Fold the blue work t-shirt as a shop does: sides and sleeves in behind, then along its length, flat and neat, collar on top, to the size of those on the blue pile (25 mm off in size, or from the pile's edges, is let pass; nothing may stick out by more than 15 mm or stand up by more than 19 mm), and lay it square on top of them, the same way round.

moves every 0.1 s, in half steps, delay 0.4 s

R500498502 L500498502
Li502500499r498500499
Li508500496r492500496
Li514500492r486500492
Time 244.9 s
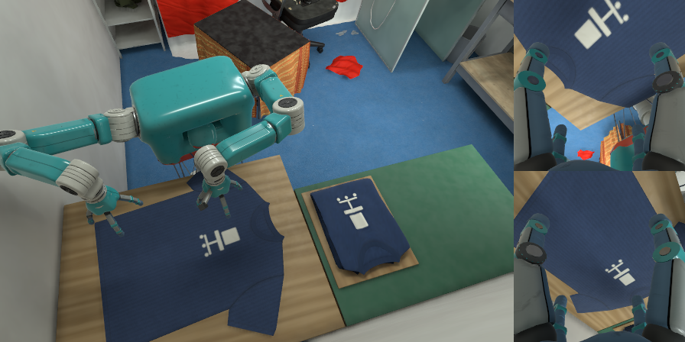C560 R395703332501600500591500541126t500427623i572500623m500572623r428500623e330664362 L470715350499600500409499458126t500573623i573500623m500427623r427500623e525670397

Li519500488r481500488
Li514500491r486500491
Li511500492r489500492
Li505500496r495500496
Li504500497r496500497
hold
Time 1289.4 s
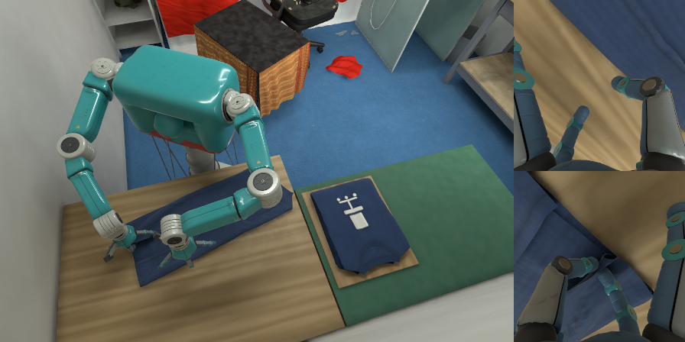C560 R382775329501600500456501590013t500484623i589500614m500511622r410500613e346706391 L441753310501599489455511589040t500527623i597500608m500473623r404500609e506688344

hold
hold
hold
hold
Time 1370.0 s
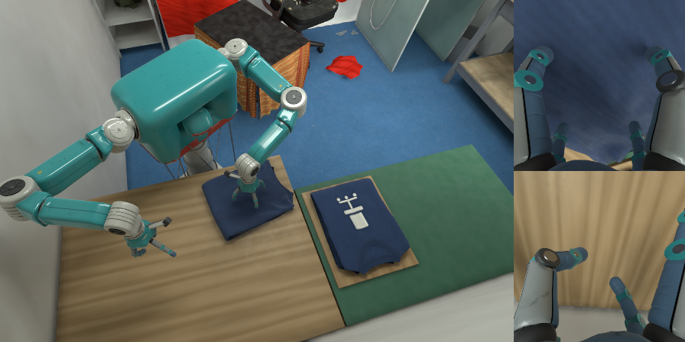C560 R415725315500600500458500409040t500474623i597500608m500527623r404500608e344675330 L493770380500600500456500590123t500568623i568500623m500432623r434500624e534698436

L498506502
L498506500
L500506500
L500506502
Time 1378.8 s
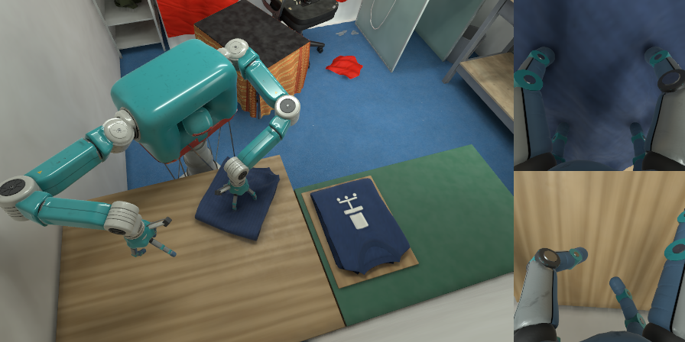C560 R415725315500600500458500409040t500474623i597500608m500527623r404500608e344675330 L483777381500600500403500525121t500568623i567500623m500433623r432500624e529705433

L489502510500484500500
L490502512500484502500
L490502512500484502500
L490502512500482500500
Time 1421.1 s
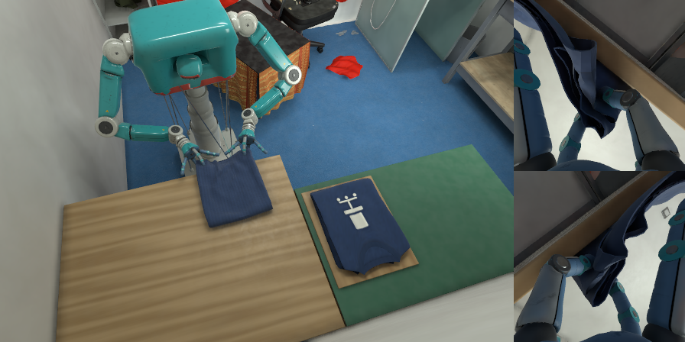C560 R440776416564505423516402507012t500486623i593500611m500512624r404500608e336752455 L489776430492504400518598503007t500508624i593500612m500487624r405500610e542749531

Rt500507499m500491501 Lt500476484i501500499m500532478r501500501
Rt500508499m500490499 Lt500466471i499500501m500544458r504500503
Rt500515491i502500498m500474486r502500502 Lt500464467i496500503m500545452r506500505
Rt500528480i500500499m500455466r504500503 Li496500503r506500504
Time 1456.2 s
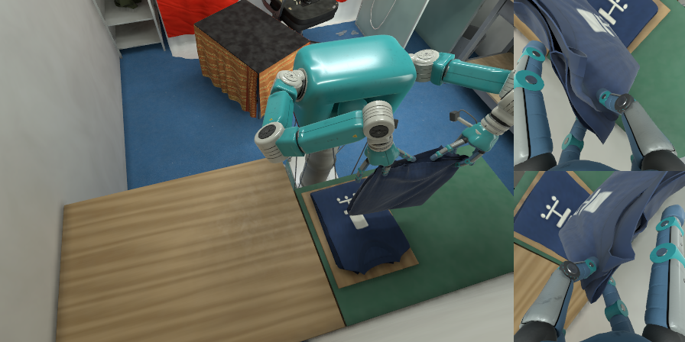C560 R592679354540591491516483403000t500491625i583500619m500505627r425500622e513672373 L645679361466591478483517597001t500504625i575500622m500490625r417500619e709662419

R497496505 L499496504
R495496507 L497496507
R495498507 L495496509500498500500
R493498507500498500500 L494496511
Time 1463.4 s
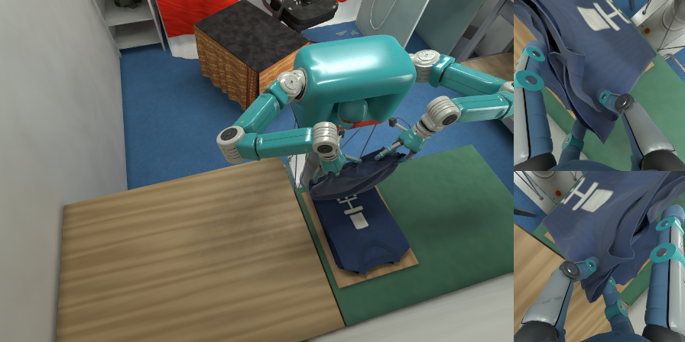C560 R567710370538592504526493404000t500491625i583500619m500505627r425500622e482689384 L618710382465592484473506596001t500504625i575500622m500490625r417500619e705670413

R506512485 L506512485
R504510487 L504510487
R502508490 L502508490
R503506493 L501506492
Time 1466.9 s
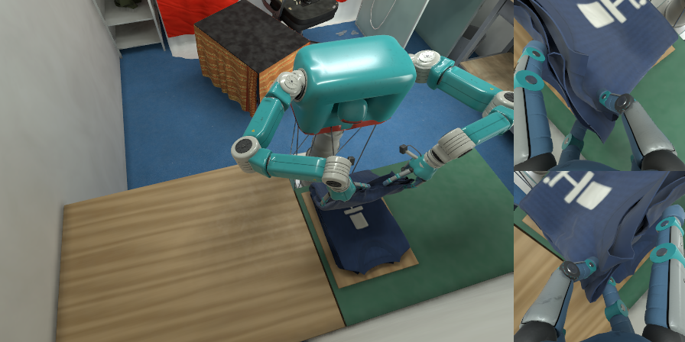C560 R573717351536593510527500404000t500491625i583500619m500505627r425500622e494694377 L624718363464593491474499596001t500504625i575500622m500490625r417500619e702677409

hold
R500496502502500502500
hold
R500498500 L500496500
R500498498 L502496498
R501498494 L503498493502500500500
R502498490502500500500 L502498490
R504500487 L504500487502500502500
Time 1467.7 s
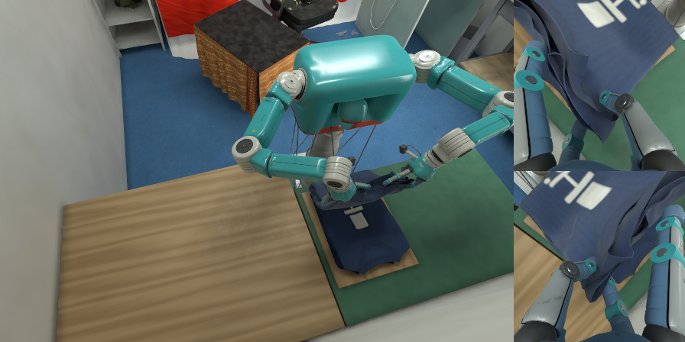C560 R573717351535593511527501404000t500491625i583500619m500505627r425500622e495694377 L624718363464593491474499596001t500504625i575500622m500490625r417500619e702677409

R504500485502500502500 L504498487
R504498487502500502500 L504498487502500500500
R504498487502502500500 L504498487502500500500
R504498485502502500500 L504498487502500502500
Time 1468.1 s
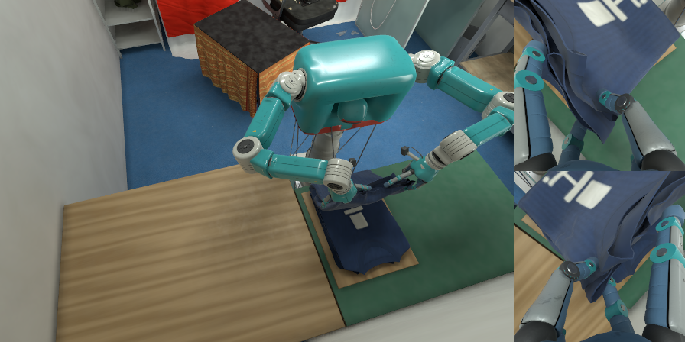C560 R573718349536593511527501404000t500491625i583500619m500505627r425500622e496694377 L625718362464593492474498596001t500504625i575500622m500490625r417500619e702678409

R504498485502500502500 L504498487
R504498487502500502500 L504498487502500500500
R502500490 L502498490502500500500
R501498494502500500500 L501496494
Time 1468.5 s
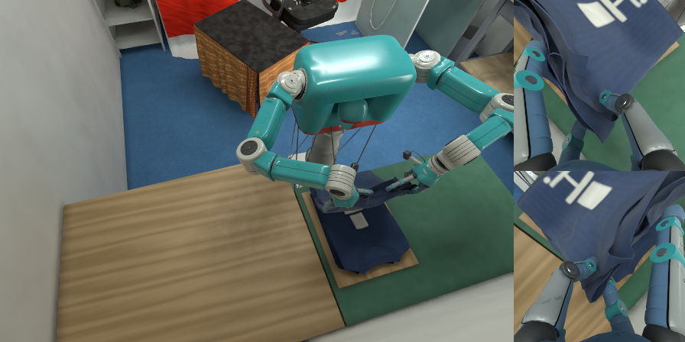C560 R574718346535593513526503404000t500491625i583500619m500505627r425500622e498694376 L626718358463593493474497596001t500504625i575500622m500490625r417500619e700679408

R502496498 L501496496
R502496500
hold
hold
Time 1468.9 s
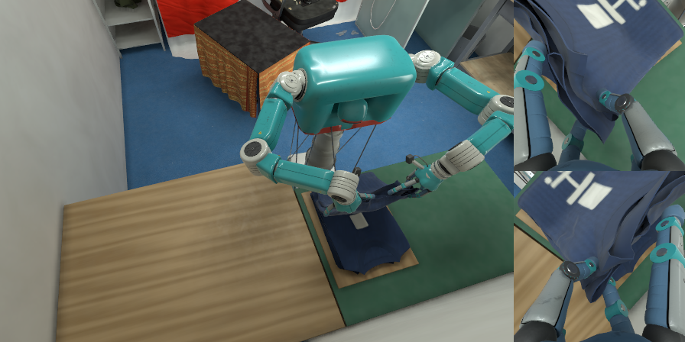C560 R575719342535593514526505404000t500491625i583500619m500505627r425500622e501694374 L627718355463593495474495596001t500504625i575500622m500490625r417500619e699679407

hold
hold
R500498500 L500498500
R500500498 L502500498502500500500
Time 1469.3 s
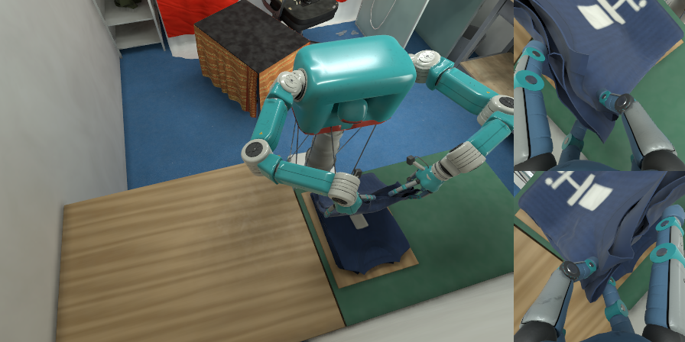C560 R575719342535593515526506404000t500491625i583500619m500505627r425500622e502694374 L627718354463593495474495596001t500504625i575500622m500490625r417500619e698679407

R501502494502500502500 L503504495
R503506491 L503506491502500502500
R504510487 L504510487502500502500
R504512485502500500500 L504512485502500502500
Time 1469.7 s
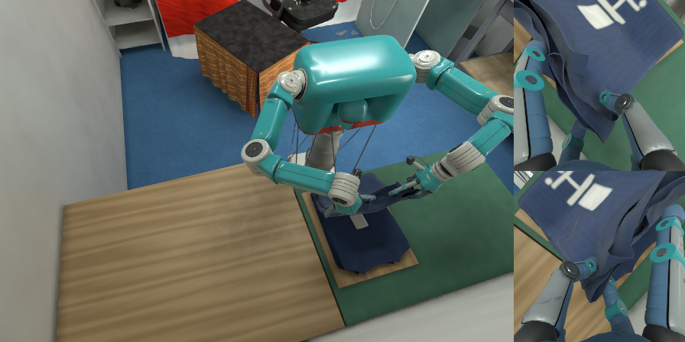C560 R575719342535593515526506404000t500491625i583500619m500505627r425500622e502694374 L627718354463593495474495596001t500504625i575500622m500490625r417500619e698679407

R505516481504500501500 L506516483504500501500
R507518479504500501500 L507518481504500501500
R507520479504500501500 L507520479504500501500
R505520479 L507520479504500501500
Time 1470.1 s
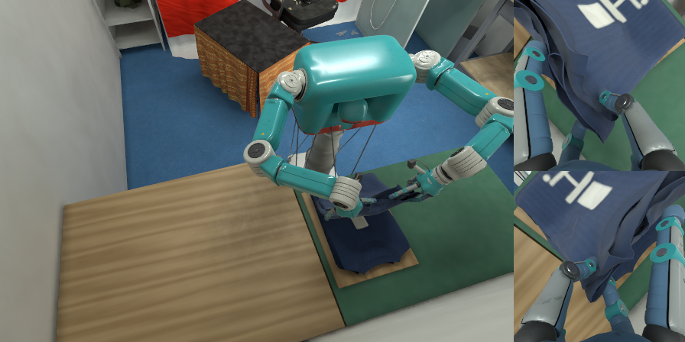C560 R576721339534593516526507404000t500491625i583500619m500505627r425500622e504694374 L628720352462592496474493596001t500504625i575500622m500490625r417500619e697681406

R503522481502500502500 L505522481504500501500
R504524483 L506524483
R506524483502500500500 L504524483502500500500
R504524483 L504524483
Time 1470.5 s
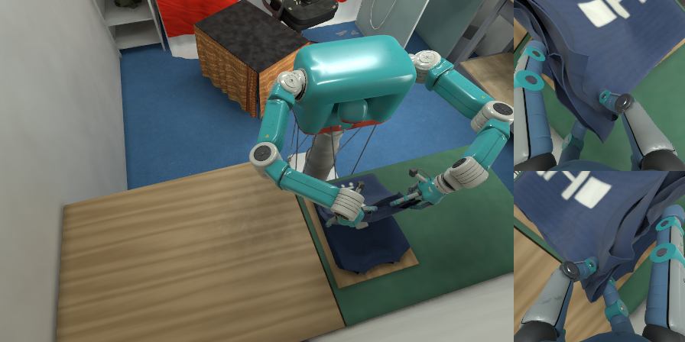C560 R577725335533592519526511404000t500491625i583500619m500505627r425500622e509696372 L629725347461592499474490596001t500504625i575500622m500490625r417500619e694684404

R504526485 L504526485
R504528487500500502500 L504528487500500500500
R504528487 L504528487
R502528488 L504528487
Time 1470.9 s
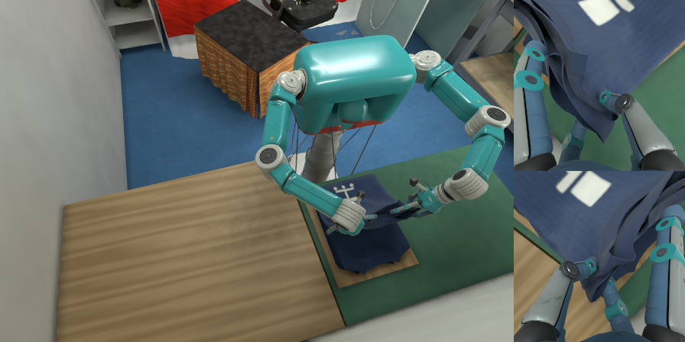C560 R579731330533592521526513404000t500491625i583500619m500505627r425500622e513697371 L630731343461592502474487596001t500504625i575500622m500490625r417500619e691688403

R502528488 L502528488500500500500
R502526490 L502528490
R502526490 L502526490
R503526491 L501526492
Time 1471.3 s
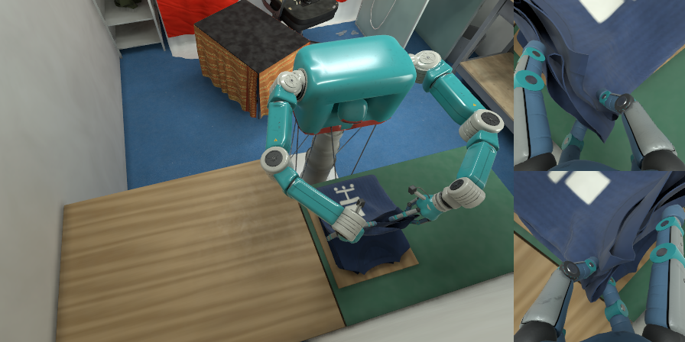C560 R580738327532592522526513404000t500491625i583500619m500505627r425500622e517700371 L631738340461592502474487596001t500504625i575500622m500490625r417500619e688691402

R501524492 L501524492498500500500e490508498
R501522494498500500500 L503520493
R501516496 L501516496
R500512498 L500512498
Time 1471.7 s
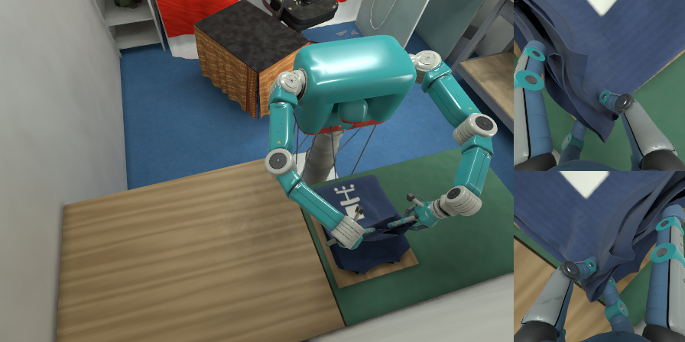C560 R580745324532592522526513404000t500491625i583500619m500505627r425500622e521702371 L632745337461592502474486596001t500504625i575500622m500490624r417500619e685695401

R500506500 L500506500
R500502500 L500502500
hold
R500498502
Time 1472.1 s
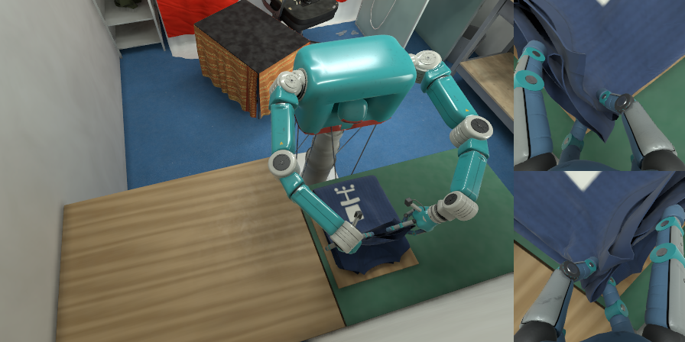C560 R581750322532592521526513404000t500491625i583500619m500505627r425500622e523704371 L633750335461592502474487596001t500504625i575500622m500490624r417500619e683697400

hold
hold
hold
R500496502500500498500
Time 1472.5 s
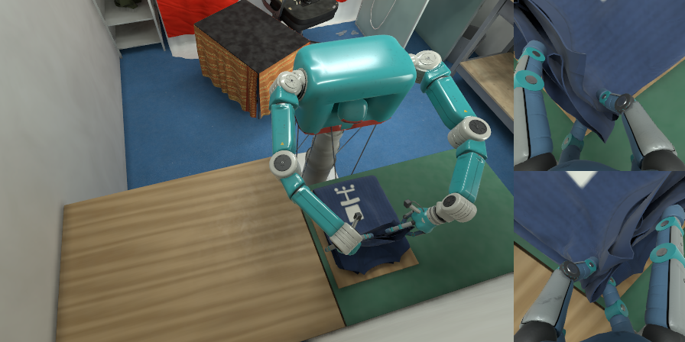C560 R581752322532592521526513404000t500491625i583500619m500505627r425500622e524705371 L633752334461592502474487596001t500504625i575500622m500490624r417500619e682698400

hold
hold
L500498502
hold
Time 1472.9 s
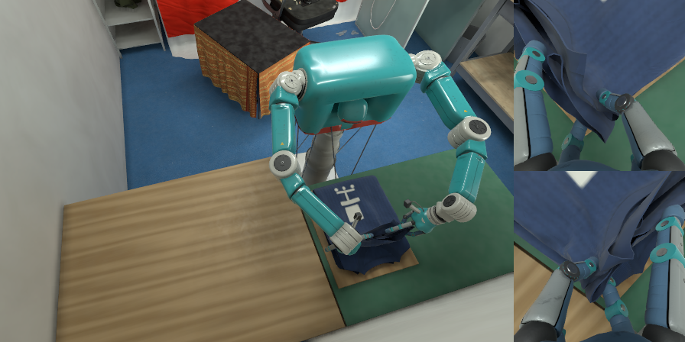C560 R581752322532592521526513404000t500491625i583500619m500505627r425500622e524705371 L633752334461592502474487596001t500504625i575500622m500490624r417500619e682698400

R500500500 L500500502
R500502500 L500502500
R500508500502500502500 L500508500502500500500
R500514498 L500514498502500502500
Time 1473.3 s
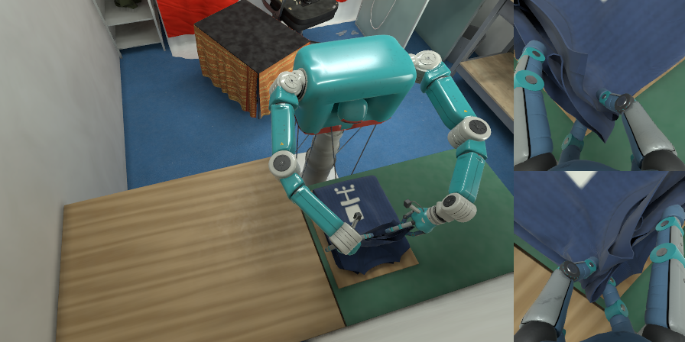C560 R581752322533592521526512404000t500491625i583500619m500505627r425500622e523705371 L633752334461592502474487596001t500504625i575500622m500490624r417500619e682698400

R500516498504500501500 L502518498502500502500
R502518498 L502518498504500501500
R502518498502500500500 L500518498
R502518498504500499500 L499518496504500499500
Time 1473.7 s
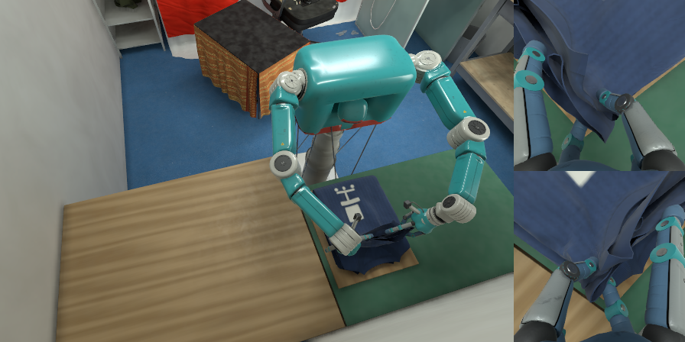C560 R581753321533592522526513404000t500491625i583500619m500505627r425500622e525705371 L633753334461592502474487596001t500505625i575500622m500490624r417500619e681699400

R502516498504500501500 L501516496504500501500
R502516498 L502514498
R500512498502502502500 L502512500502500500500
R500506500 L498508500
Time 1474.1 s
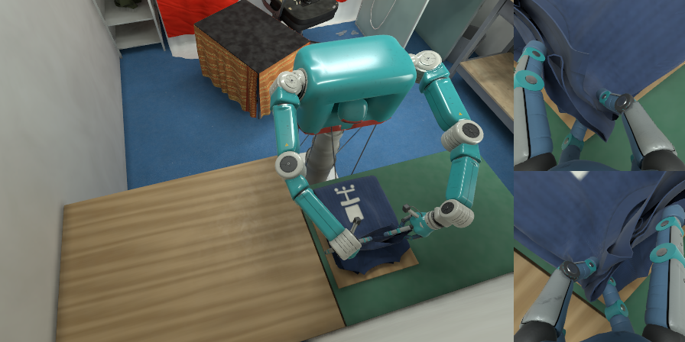C560 R581758320532592524526515405000t500491625i583500619m500505627r425500622e529706372 L633758333460591504474484595001t500505625i575500622m500490624r417500619e677701400

hold
hold
hold
hold
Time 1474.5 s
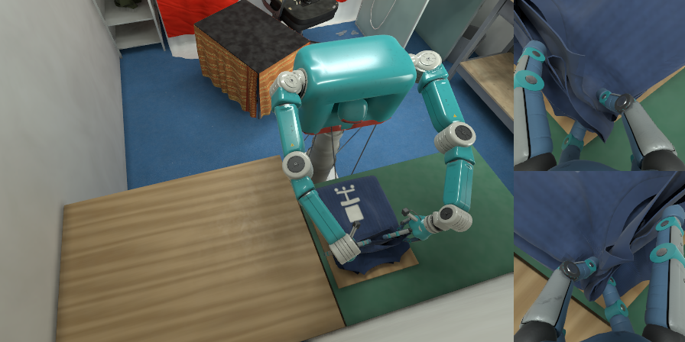C560 R582762320532591526526518405000t500491625i583500619m500505627r425500622e535706372 L633762332459591507474481595001t500504625i575500622m500490625r417500619e672703399

hold
hold
hold
L500498502
hold
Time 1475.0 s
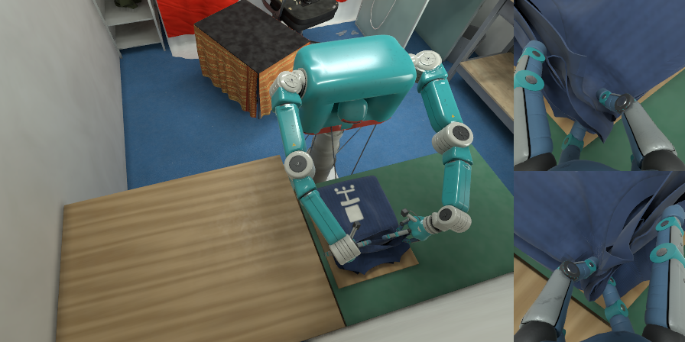C560 R582762320532591526526519405000t500491625i583500619m500505627r425500622e536706372 L633762332459591507474481595001t500504625i575500622m500490625r417500619e670703399

hold
hold
hold
hold
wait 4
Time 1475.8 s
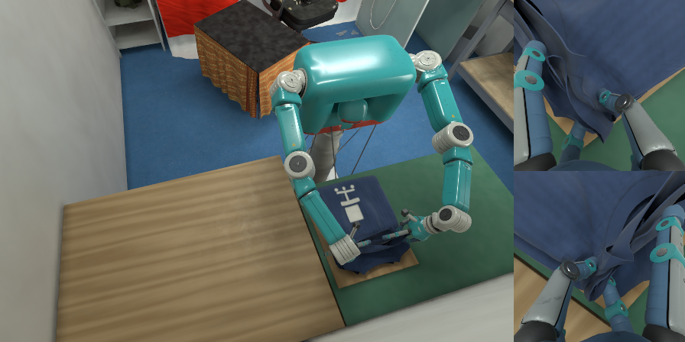C560 R582762320532591526526519405000t500491625i583500619m500505627r425500622e536706372 L633762332459591507474481595001t500504625i575500622m500490625r417500619e670703399

hold
hold
hold
hold
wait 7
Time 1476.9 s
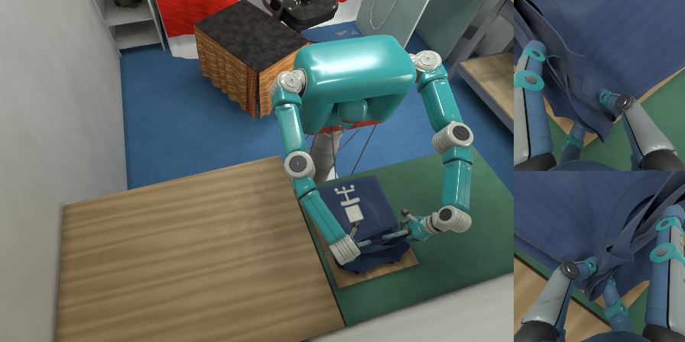C560 R582762320532591526526519405000t500491625i583500619m500505627r425500622e536706372 L633762332459591507474481595001t500504625i575500622m500490625r417500619e670703399

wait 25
Rt500535470m500449447r499500500 L500498502t500466469m500544454r497500498
Rt500524480i504500497m500461466r494500497 L500496502t500477481i506500497m500534471r494500496
R500496500498498500500t500503493i510500493m500484485r486500492 L500494500498500500500t500500494i514500492m500509491
R500494500t500489498i509500493m500511495 L502494500t500516499i514500492m500491498r490500492
Rt500488499m500520496r489500493 L502494502t500516499i511500493m500487499r493500495
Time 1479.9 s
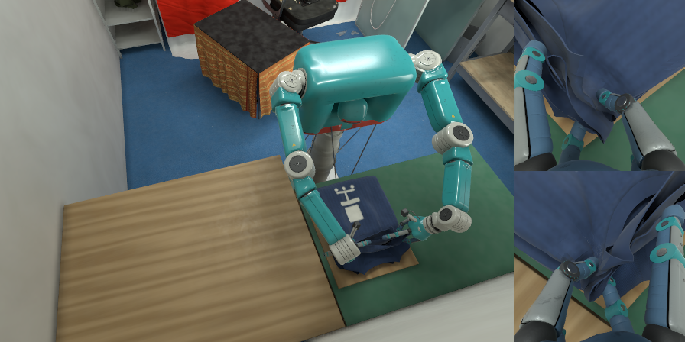C560 R582762320532591526526519405000t500491625i583500619m500505627r425500622e536706372 L633762332459591507474481595001t500504625i575500622m500490625r417500619e671703399

R500494502t500488500m500521496r491500493 L500492502t500515500i510500492m500486501
Rt500494501i504500497m500515499r492500494 Lt500506500m500492501
Rt500499501m500504501 Lt500501500m500498501r496500496
Rt500505498i507500494m500493499r498500498 Lt500498500
